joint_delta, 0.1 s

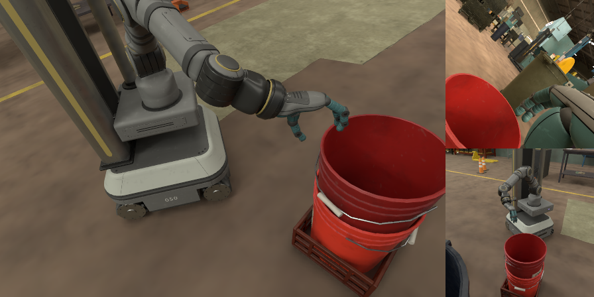R joints 74 36 10 74 60 49 -90, 414 -465 550, 37 -7 -93, 91 -17 38, 54, tips 13 6 104, 18 73 105, 3 73 105. Torso joints 43. Camera 224 -796 886, 1 71 -71, 98 -16 -15

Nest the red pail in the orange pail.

R509487501516504506493501t500500500i500500500m500500500
